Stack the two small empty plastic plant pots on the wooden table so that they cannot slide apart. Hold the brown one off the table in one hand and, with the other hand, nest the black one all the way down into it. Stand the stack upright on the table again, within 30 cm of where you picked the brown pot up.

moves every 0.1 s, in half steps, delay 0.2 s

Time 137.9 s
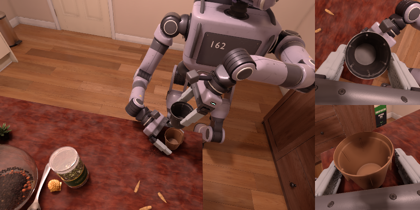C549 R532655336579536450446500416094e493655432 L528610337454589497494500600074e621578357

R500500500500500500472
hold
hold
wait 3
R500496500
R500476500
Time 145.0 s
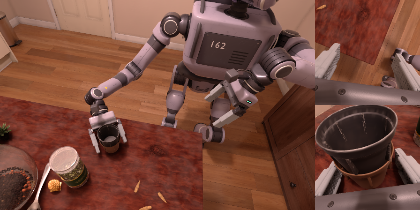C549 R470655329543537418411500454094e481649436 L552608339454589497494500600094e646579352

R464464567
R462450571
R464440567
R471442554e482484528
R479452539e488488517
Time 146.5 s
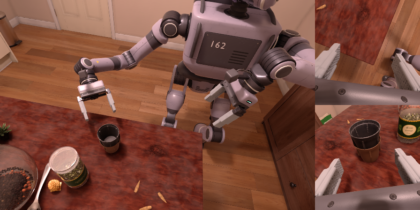C549 R458637352543537418411500454094e473644451 L552608339454589497494500600094e646579352

hold
hold
hold
hold
hold
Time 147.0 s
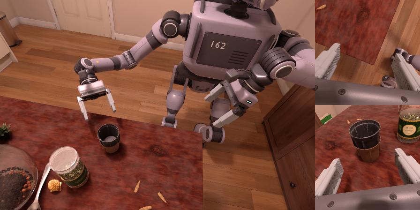C549 R458637352543537418411500454094e473644451 L552608339454589497494500600094e646579352

done
